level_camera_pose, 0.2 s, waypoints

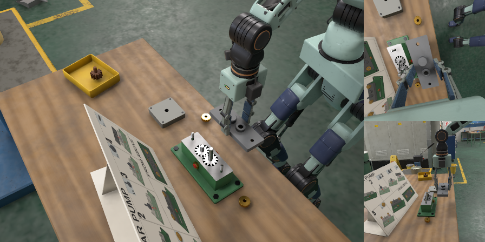R 138 701 620, 0 100 0, 83 0 55, 57. Camera 840, -1 75 67, 100 1 0
R534675405500600500583500555057

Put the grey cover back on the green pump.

R526671399500600500584500555048
